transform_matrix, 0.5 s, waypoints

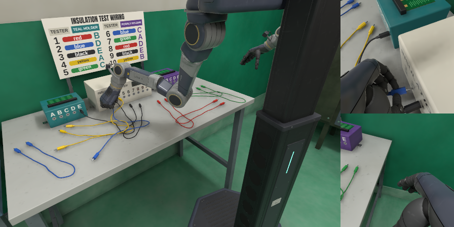R 443 -337 154, -4 40 -91, 100 9 0, 96, tips 15 -12 123, 21 106 124, 4 106 125, -13 107 122, -28 104 102. L 518 501 34, 46 -16 -88, 25 -92 29, 0, tips 15 -35 106, 19 -56 107, 6 -45 63, -10 -43 56, -22 -42 51. Base. Camera -508 567 532, 81 -32 -50, -38 -92 -3
right matrix: -0.081 0.996 -0.035 0.443 0.911 0.088 0.403 -0.337 0.405 0.000 -0.914 0.154; gripper: 0.096; thumb: 0.015 -0.012 0.123; index: 0.021 0.106 0.124; middle: 0.004 0.106 0.125; ring: -0.013 0.107 0.122; little: -0.028 0.104 0.102
left matrix: 0.855 0.247 0.456 0.518 0.351 -0.923 -0.157 0.501 0.382 0.294 -0.876 0.034; gripper: 0.000; thumb: 0.015 -0.035 0.106; index: 0.019 -0.056 0.107; middle: 0.006 -0.045 0.063; ring: -0.010 -0.043 0.056; little: -0.022 -0.042 0.051
base: 0.000 0.000 0.000

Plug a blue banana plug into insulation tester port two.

right matrix: -0.080 0.996 -0.036 0.444 0.911 0.088 0.402 -0.337 0.404 -0.001 -0.915 0.154
left matrix: 0.854 0.244 0.459 0.508 0.348 -0.924 -0.157 0.496 0.386 0.294 -0.874 0.032; thumb: 0.022 -0.053 0.095; index: 0.023 -0.040 0.097; ring: -0.010 -0.044 0.055; little: -0.021 -0.041 0.051
base: 0.000 0.000 -0.001
